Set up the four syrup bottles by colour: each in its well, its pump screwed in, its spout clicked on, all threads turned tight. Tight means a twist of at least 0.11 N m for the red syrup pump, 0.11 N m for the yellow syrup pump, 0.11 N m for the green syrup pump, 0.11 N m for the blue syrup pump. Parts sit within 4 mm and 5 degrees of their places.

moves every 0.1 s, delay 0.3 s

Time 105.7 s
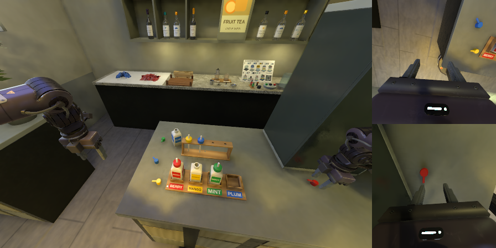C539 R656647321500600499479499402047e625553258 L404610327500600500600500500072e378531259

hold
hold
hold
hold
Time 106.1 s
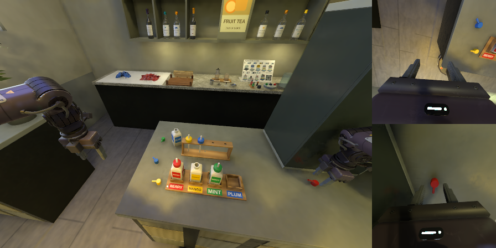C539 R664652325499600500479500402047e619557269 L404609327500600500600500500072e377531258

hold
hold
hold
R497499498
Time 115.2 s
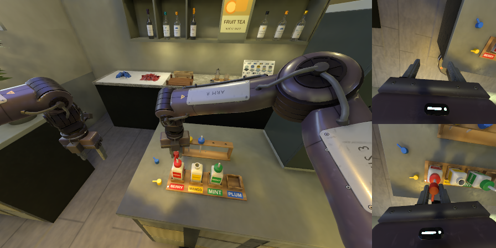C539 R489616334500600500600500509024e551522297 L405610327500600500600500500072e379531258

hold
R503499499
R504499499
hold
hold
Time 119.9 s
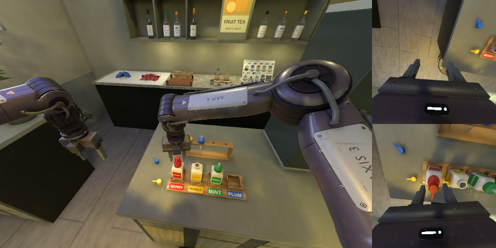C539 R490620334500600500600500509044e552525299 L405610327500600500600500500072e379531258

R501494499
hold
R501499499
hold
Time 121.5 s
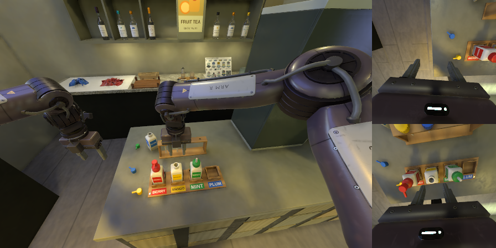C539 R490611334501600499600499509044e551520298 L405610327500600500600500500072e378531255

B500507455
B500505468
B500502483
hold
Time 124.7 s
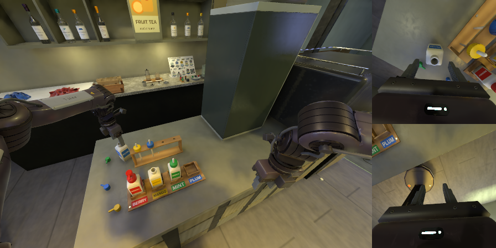C539 R565610298500600500600500509044e623532253 L406628367500600500580500440076e405539293

hold
hold
R499499499
hold
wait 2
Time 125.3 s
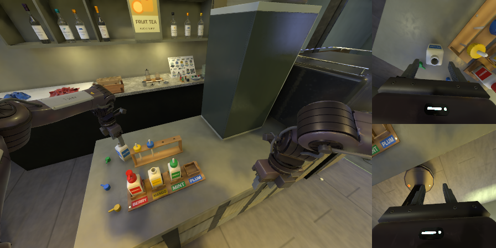C539 R565610298500600500600500509044e623532253 L406628367500600500580500440076e405539293

L500507498
L501515498
L501524498e503519506
L501529498500500501500e504524507
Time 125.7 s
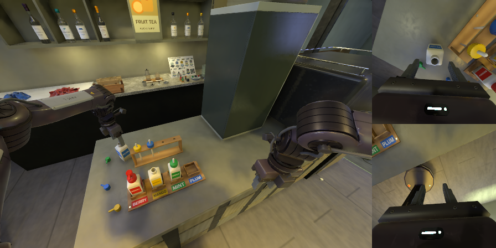C539 R565610298500600500600500509044e623532254 L406628367500600500580500440076e405539293

L500530497
L500524498500500500500
L500517498
L500510498e504512504
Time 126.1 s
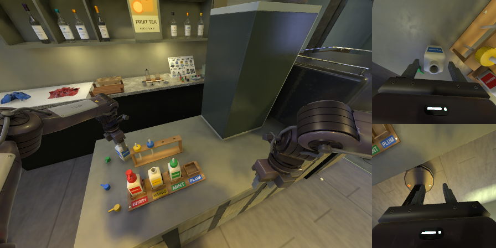C539 R565610298500600500600500509044e623532254 L406640367500600500580500440076e405545294

L501504498e502510503
hold
hold
L499498499500500500473
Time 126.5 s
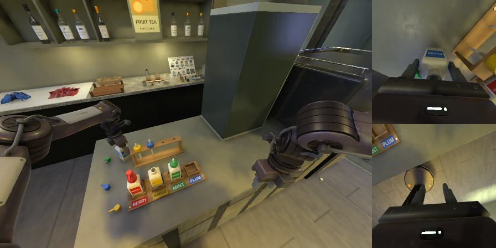C539 R565610298500600500600500509044e623532254 L406647367500600500580500440076e406551295

hold
hold
hold
hold
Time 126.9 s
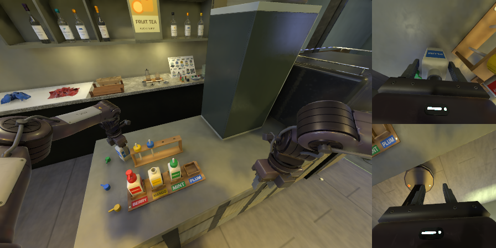C539 R565610298500600500600500509044e623532254 L406647367500600500580500440076e406552296

hold
hold
hold
L501499498500500500494
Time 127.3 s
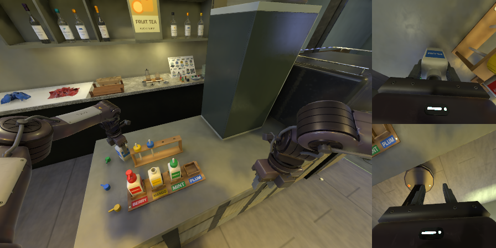C539 R565610298500600500600500509044e623532254 L406647367500600500580500440054e406552296

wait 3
L500489498
L500477498500501500500
L500464498500503500500
L501456497500504500500
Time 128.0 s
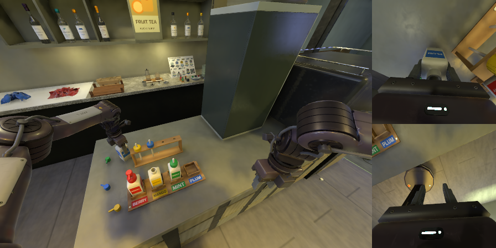C539 R565610298500600500600500509044e623532254 L406647367500600499580500440054e406552296

L503450497500504500500
L505448497500505500500
L509448496500505500500
L513451495500505500500e513472498
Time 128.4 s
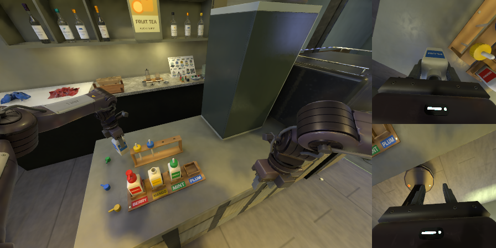C539 R565610298500600500600500509044e623532254 L407630367500600500577500437054e405544294

L520460494500505500500e515472498
L528470492500505500500e514477498
L538484489499505500500e511486499
L546495488500504500500e510489500
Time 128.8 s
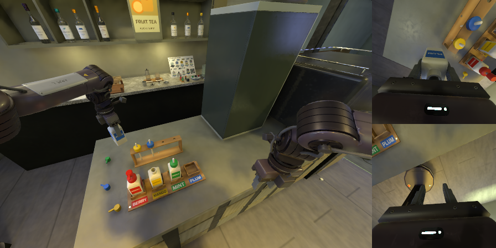C539 R565610298500600500600500509044e623532254 L411608366500600500572500431054e406532291

L549500488500504500500e512490501
L550500487500505499500e514493503
L551500486500505499500
L551499486500504500500
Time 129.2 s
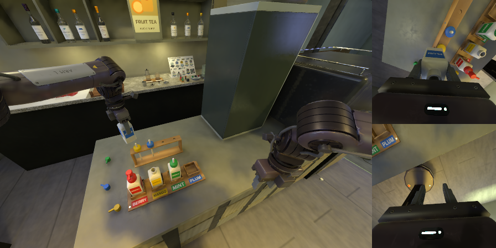C539 R565610298500600500600500509044e623532254 L429602362499600500567501426054e410523289

L550499487500504500500e522495507
L550499487500505499500e526492506
L550499487500505499500e527495507
L550499487500504500500e527499508
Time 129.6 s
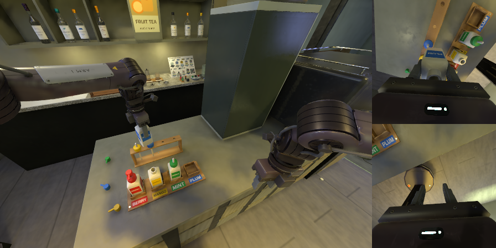C539 R565610298500600500600500509044e622532254 L452602356499600500562501421054e415520290

L550500487500504500500e529501508
L549500487500505499500
L548499487500505499500
L547500487500504500500
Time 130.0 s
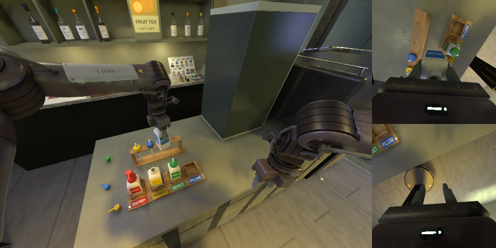C539 R564610298500600500600500509044e622532254 L474603351499600500556500417054e426518293

L541509489500505500500
L534520491500505499500
L523533493500505499500
L514544495501505500500
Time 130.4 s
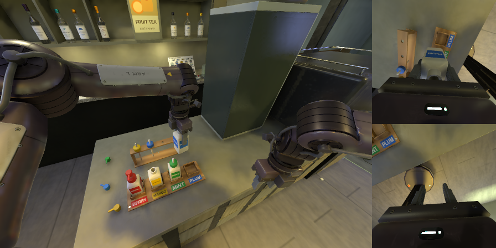C539 R564610298500600500600500509044e622532254 L496603346499600500550500413054e439518295

L507549497501505500500
L503547498500505499500
L501537498500504499500
L500525498
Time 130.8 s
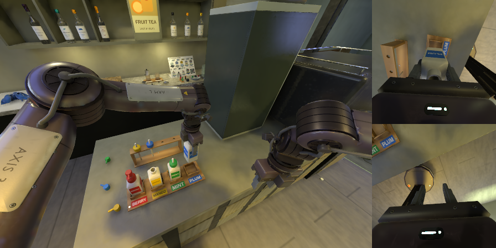C539 R564610298500600500600500509044e622532254 L505620344499600500543500410054e447526299

L499514498501501500500
L498506498
L498502499
hold
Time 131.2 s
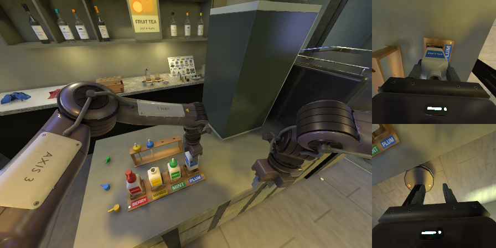C539 R564610298500600500600500509044e622532254 L506635343500600500539500408054e449535302

hold
hold
hold
hold
L498498498
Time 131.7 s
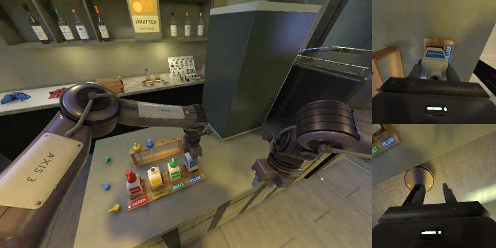C539 R564610298500600500600500509044e622532254 L506636343500600500538500408054e449536302

L497498499
hold
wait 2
L499507498
L498514498
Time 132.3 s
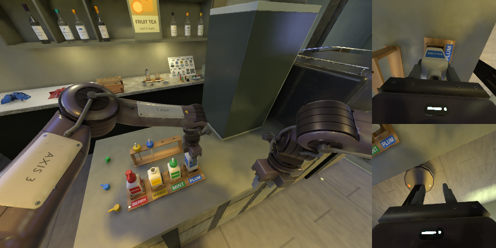C539 R564610298500600500600500509044e622532254 L506636344500600500538500408054e449536302

L498517498
L498515499
L498512500500500500500
L499508499500500500518
